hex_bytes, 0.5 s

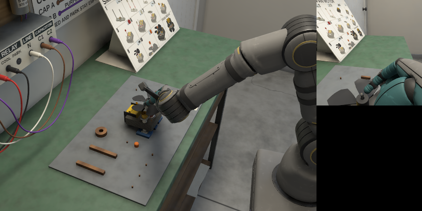R -4 632 799, -59 69 42, 55 -3 83, 14, tips 12 21 104, 13 58 105, 6 37 58. Base. Camera 1608, 2 63 77, 100 -3 0

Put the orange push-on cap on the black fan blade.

90178C57C8528037C2D128008008008008008008007FC813800800800
